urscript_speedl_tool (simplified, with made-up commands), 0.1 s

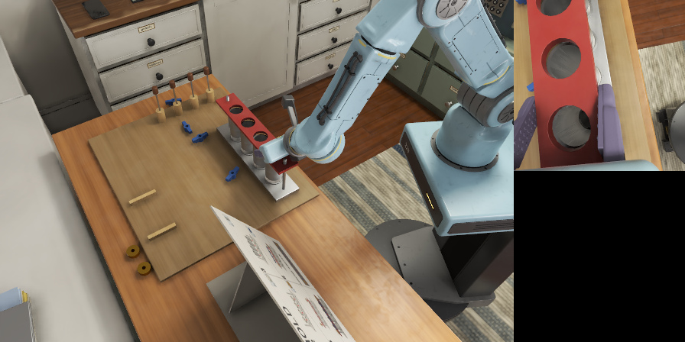R 43 722 700, -38 68 62, 85 -1 53, 56. Camera 1703, -1 76 65, 100 2 0

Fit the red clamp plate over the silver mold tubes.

speedl(in_tool([-0.013, 0.000, 0.013, 0.00, 0.00, 0.00]), a=5)
rq_move(89)
